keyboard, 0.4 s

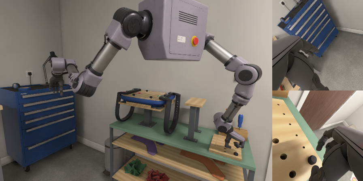R 623 506 852, 2 100 -1, 100 -2 -7, 21, tips 15 21 108, 23 72 110, 5 44 74, -11 40 66, -27 37 59. L -514 198 994, 0 100 0, 56 0 -83, 96, tips 15 12 123, 26 -105 124, 5 -106 125, -16 -106 122, -40 -102 103. Base. Camera 1263, 0 17 99, 100 -2 0

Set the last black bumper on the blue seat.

R> d3 f17 s1 e1 j1
